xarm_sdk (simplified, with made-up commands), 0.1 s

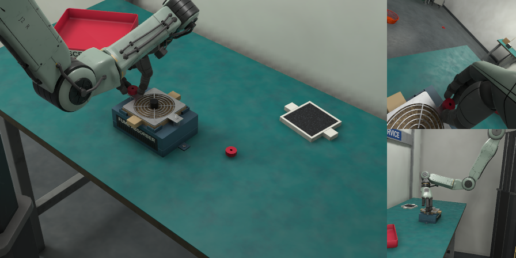R 511 -120 100, 0 0 -100, 12 99 0, 21, tips 19 35 149, 31 76 150, 8 75 150, -13 52 68. Base. Camera -693 -530 992, 76 16 -63, 21 -98 1
arm.set_servo_cartesian([511.4, -119.9, 99.6, 179.9, 0.0, 173.2])
arm.set_gripper_position(156)
arm.move_thumb(19.5, 35.1, 148.6)
arm.move_index(31.3, 75.5, 150.2)
arm.move_middle(7.9, 75.2, 150.0)
arm.move_ring(-13.5, 51.8, 67.6)
base.move(0.0, 0.0, 0.0)

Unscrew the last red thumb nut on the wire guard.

arm.set_servo_cartesian([511.6, -120.5, 99.5, 179.8, 0.0, 170.5])
arm.set_gripper_position(166)
arm.move_thumb(19.5, 34.1, 148.6)
arm.move_index(31.3, 76.5, 150.2)
arm.move_middle(8.0, 76.2, 150.0)
arm.move_ring(-13.4, 51.2, 67.5)
base.move(0.3, 0.0, 0.0)
